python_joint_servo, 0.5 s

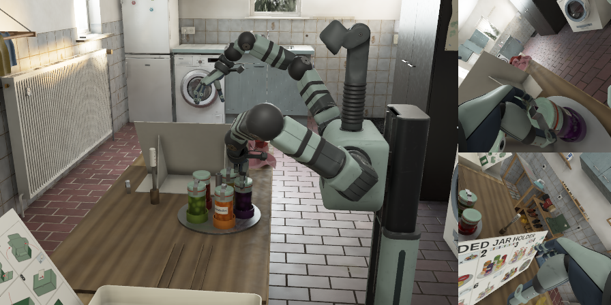R joints 153 44 48 68 71 -40 -88, 523 -350 342, 0 0 -100, 90 43 0, 81, tips 13 -10 103, 18 89 104, 3 90 105, -11 90 102. L joints 128 22 63 115 23 -21 -72, 376 -55 140, -1 -3 -100, 1 100 -3, 41, tips 12 -2 104, 12 -73 105, 5 -38 53, -8 -36 47. Torso joints 635. Base. Camera 277 1408 720, 9 -95 -31, -100 -10 0
right.servo_j([2.670, 0.769, 0.834, 1.190, 1.241, -0.705, -1.532])
right.gripper.move(0.081)
right.move_thumb(0.013, -0.010, 0.103)
right.move_index(0.018, 0.089, 0.104)
right.move_middle(0.003, 0.090, 0.105)
right.move_ring(-0.011, 0.090, 0.102)
left.servo_j([2.236, 0.377, 1.100, 2.007, 0.397, -0.363, -1.253])
left.gripper.move(0.041)
left.move_thumb(0.012, -0.002, 0.104)
left.move_index(0.012, -0.073, 0.105)
left.move_middle(0.005, -0.038, 0.053)
left.move_ring(-0.008, -0.036, 0.047)
torso.move(0.635)
base.move(0.000, 0.000, 0.000)

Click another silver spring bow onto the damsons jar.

right.servo_j([2.676, 0.770, 0.835, 1.194, 1.245, -0.705, -1.531])
left.servo_j([2.262, 0.384, 1.109, 2.009, 0.407, -0.393, -1.233])
left.gripper.move(0.026)
left.move_thumb(0.014, -0.036, 0.100)
left.move_index(0.015, -0.042, 0.099)
left.move_ring(-0.008, -0.035, 0.048)
